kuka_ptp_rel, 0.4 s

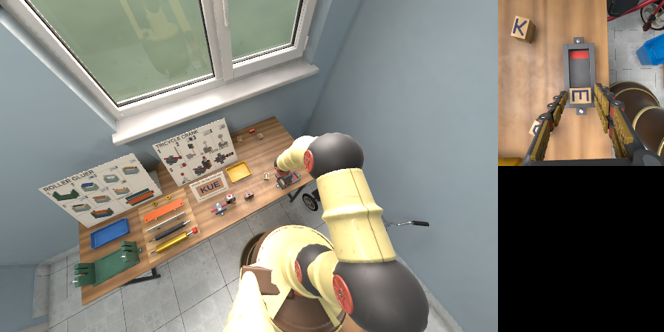R joints -12 -4 78 83 -41 21 -75, 477 25 57, 15 -21 -97, -82 -57 -1, 53. Torso joints 266. Base. Camera 42 199 989, 48 5 -88, 11 -99 0

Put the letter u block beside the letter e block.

PTP_REL {A1 3.84, A2 0.24, A3 -9.60, A4 9.92, A5 11.21, A6 -6.27, A7 -14.95}
GRIP(58.8)
